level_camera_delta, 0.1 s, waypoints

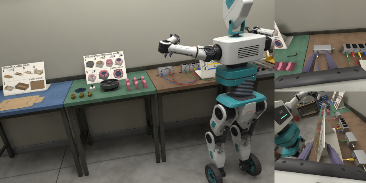R 898 506 1989, -79 53 -32, -11 39 92, 60. L 240 499 1970, -19 71 68, 96 0 27, 40. Base. Camera 733, -4 39 92, 99 10 0

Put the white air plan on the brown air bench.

R513492505500500500500 L500500500 B500500500
